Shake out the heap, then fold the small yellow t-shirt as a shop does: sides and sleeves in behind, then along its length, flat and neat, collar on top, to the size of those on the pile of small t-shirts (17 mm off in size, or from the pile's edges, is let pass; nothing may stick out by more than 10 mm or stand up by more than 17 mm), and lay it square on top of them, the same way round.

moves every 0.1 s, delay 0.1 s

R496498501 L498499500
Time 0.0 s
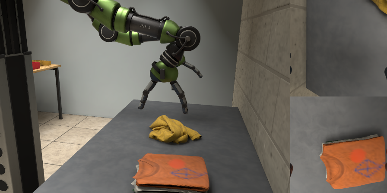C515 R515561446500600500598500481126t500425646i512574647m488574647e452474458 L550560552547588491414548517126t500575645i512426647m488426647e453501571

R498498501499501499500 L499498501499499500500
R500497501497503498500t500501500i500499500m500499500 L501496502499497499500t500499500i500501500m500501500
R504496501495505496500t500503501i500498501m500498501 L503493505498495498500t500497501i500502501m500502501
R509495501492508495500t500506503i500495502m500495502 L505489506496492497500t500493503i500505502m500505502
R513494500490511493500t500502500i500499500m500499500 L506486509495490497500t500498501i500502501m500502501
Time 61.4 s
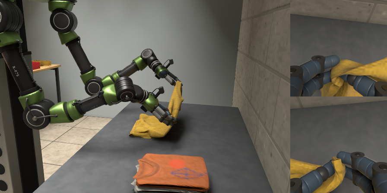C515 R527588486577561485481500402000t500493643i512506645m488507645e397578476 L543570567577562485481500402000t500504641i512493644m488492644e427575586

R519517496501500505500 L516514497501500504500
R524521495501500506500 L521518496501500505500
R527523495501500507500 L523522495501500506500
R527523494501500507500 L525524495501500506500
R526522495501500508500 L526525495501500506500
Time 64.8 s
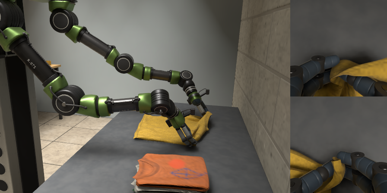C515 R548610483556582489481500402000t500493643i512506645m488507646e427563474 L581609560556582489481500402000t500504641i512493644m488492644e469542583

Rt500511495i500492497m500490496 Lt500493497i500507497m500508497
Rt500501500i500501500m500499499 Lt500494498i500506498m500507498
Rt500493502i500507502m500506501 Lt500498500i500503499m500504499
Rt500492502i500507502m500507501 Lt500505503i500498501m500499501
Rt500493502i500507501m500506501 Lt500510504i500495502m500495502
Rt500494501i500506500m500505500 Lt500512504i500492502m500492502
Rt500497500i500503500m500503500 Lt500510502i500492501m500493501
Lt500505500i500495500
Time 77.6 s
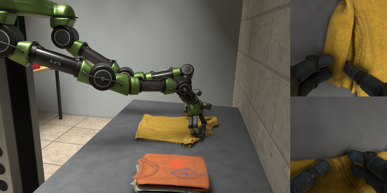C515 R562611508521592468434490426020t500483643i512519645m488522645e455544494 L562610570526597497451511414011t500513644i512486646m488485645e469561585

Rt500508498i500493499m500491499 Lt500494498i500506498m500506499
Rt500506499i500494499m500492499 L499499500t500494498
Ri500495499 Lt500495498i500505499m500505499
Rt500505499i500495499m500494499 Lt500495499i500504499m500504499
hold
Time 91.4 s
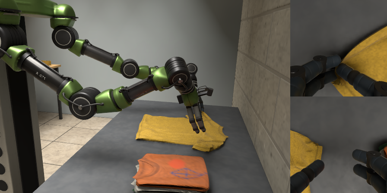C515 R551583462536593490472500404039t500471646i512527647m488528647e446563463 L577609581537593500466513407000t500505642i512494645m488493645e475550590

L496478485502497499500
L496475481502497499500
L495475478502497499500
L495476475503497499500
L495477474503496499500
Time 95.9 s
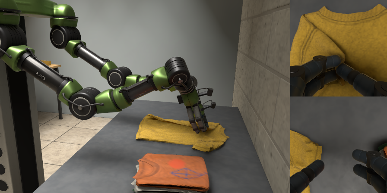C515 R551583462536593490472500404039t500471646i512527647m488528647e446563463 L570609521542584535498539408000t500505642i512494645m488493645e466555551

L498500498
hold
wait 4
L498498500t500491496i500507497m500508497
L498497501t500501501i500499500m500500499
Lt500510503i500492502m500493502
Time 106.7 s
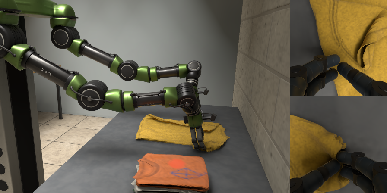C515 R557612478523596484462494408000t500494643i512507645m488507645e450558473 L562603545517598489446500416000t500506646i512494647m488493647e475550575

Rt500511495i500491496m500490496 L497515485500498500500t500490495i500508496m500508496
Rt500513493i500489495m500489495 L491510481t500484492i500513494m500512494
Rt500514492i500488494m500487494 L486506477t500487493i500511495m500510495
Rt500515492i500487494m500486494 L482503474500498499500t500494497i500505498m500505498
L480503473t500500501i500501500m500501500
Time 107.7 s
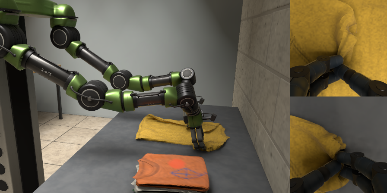C515 R557612478523596484462494408000t500495642i512506645m488507645e450558473 L553609528519598491453500412000t500501643i512498646m488498645e467562567

L483498483499494499500t500483490m500514493
L486489489499493498500t500489494i500509495m500509495
L488479493498492496500t500500499i500501499m500501499
L490472496498492495500t500511502i500492501m500492501
L490470498498492495500t500508502i500494501m500494501
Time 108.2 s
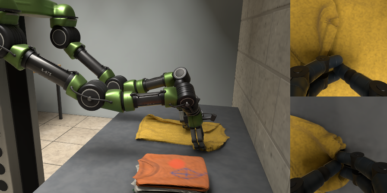C515 R557612478523596484462494408000t500495642i512506645m488507645e450558473 L547606522522597491461500408000t500503644i512497646m488496646e460570565

L490474501498492496500t500510502i500491501m500492501
L490479504498493496500i500495501
L489484508499493496500t500505500i500495500m500495500
L489486511499494496500t500504500i500496500m500496500
L488488515499494497500m500496500
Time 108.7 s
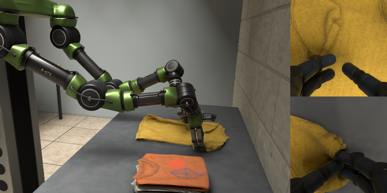C515 R557612478523596484462494408000t500495642i512506645m488507645e450558473 L544597524529595492472500404011t500515645i512487647m488487646e454576566

L488489518499494497500t500503500i500496500m500496500
L487490522500494497500
L487491525500494496500t500503500i500497500m500497500
L487492529500494496500
L487492532499494496500t500503500i500497500m500497500
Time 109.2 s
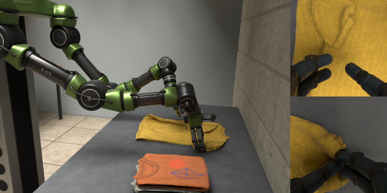C515 R557612478523596484462494408000t500495642i512506645m488507645e450558473 L540593531534594493479501402019t500518645i512483647m488482646e450580569

L486493535499495497500i500498500m500498500
L486495537499495497500t500502500i500498500m500498500
L486496538500495497500
L487497536500495497500t500502500i500498500m500499500
L489498530500496498500t500501500m500499500
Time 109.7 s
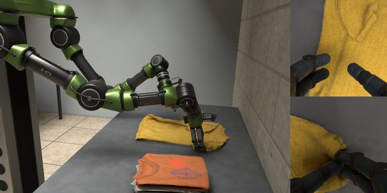C515 R557612478523596484462494408000t500495642i512506645m488507645e450558473 L535591545539592495486500401025t500521646i512480647m488480646e444586575

L492498523500497498500
L494499514500498499500
hold
hold
hold
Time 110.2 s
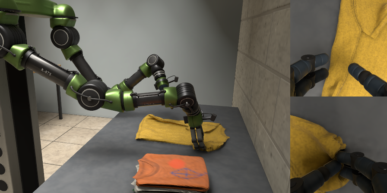C515 R557612478523596484462494408000t500495642i512506645m488507645e450558473 L533591552541591496489500401026t500522646i512479647m488479646e440588579

hold
R499497502 L498500503t500501500m500499500
R499493504500499499500 L497500505t500502500i500498500m500498500
R499487508499499499500 L494499510500499499500
R500482511499500498500t500513494i500489495m500488495 L492499514t500503500i500497500m500497500
R500478515498500498500t500507497i500494497m500493497 L490499518500498498500t500502500
R500477518497500497500t500504498i500496498m500495498 L489499520500498498500
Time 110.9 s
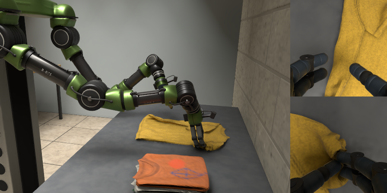C515 R557609480524596484462494408000t500495643i512506645m488507645e450558474 L532591555541591496490500401031t500524646i512477647m488477647e439589580

R501476521497500497500 L489499521500498497500
R501477523496500497500 L489500521500498497500
R502479525496500497500 L489500521
R502481527496500496500 L488499520500498498500
R502483528496500496500 L488499520500498498500
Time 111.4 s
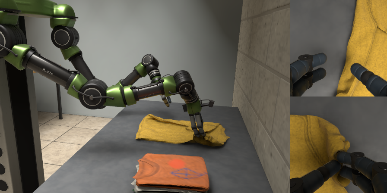C515 R558601488527594479462491408000t500494643i512506645m488507645e450558479 L528591563544590497492500400033t500526646i512475647m488475647e435592583

R502485530495500496500 L488499519500498498500
R502487531495500496500 L489499520500498498500
R502490532495500495500 L489500520500498498500
R502493532495500495500 L489500521500498498500
R502496532495500495500 L488499522500498498500
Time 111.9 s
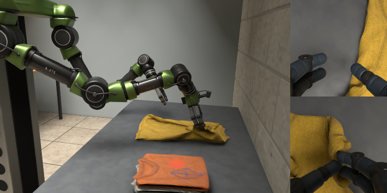C515 R559595499532591474461487409000t500494643i512506645m488507645e450557486 L524591571547588498495500400033t500526646i512475647m488475647e430594586

R502499532495500495500 L487499522500498498500
R502501532495500495500 L488499522500498497500
R502503532496500495500 L490499516
R502505532496500496500 L493500510
R502509530496500496500
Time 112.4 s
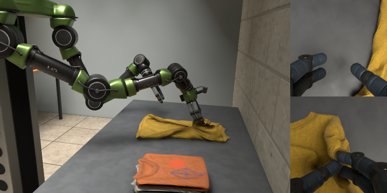C515 R561595512538587467460483410000t500494643i512506645m488507645e449555494 L520591579550587499497500400033t500526646i512475647m488475647e425596588

R502512529496500496500
R501516527496499496500 L499499500
R501518525496499496500
R500519522496499496500
R500518518
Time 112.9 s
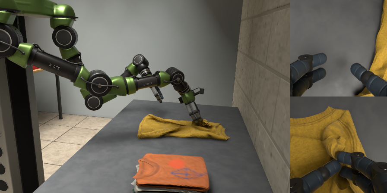C515 R562600523542583463460480411000t500494643i512506645m488507645e449552501 L519591581550587499498500400033t500526646i512475647m488475647e424596589

R499516514498500498500
R499512509499500498500
R499507505
hold
hold
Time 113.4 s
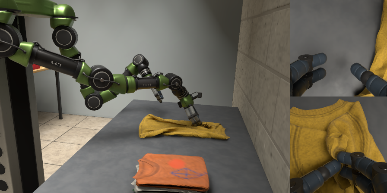C515 R563606529544580460459479411000t500494643i512506645m488507645e450548505 L519591581550587499498500400033t500526646i512475647m488475647e425596589

hold
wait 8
R498498498
R497497498t500503499i500497499m500497498
R497497497t500498501i500502500m500501500
R497497497t500492503i500507502m500506501
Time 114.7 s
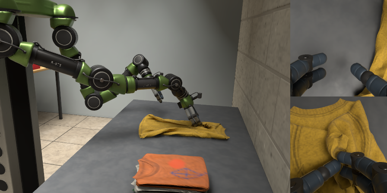C515 R563607529545580460459479411000t500494643i512506645m488507645e450548505 L519591581550587499498500400033t500526646i512475647m488475647e425596589

R498497497t500489502i500509501m500508501
R498497497t500492502i500507501m500506501
Rt500492500i500507500m500507500
R498497498t500495500
R498497498t500497500
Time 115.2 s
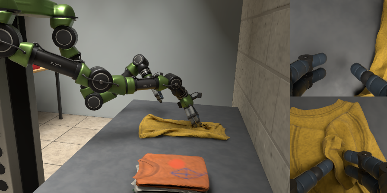C515 R563606528545580460459479411017t500482645i512516646m488516646e449549504 L519591581550587499498500400033t500526646i512475647m488475647e425596589

hold
hold
hold
R498500501501498500500
R498500503502496499500t500498500i500502500m500502500
R499501507504493497500
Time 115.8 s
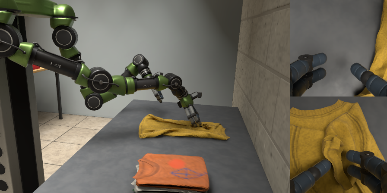C515 R563606528545580461460479411021t500480645i512519646m488519646e449550504 L519591581550587499498500400033t500526646i512475647m488475647e425596589

R499501511506491496500t500497500i500504500m500503500
R498500516507488495500
R498497520508486494500t500496500i500504500m500504500
R497494520507486495500t500496500i500504500m500504500
R498490518507488495500t500496500i500504500m500504500
